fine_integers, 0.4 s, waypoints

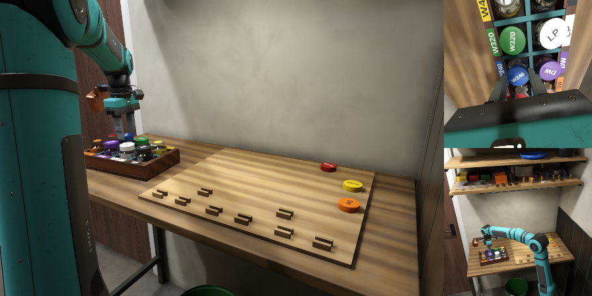R 587 395 90, 0 0 -100, -100 -10 0, 42. Camera -64 -295 331, 84 44 -31, 46 -89 -2
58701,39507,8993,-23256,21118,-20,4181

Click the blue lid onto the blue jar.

58707,39557,8189,-23266,21130,-18,5481
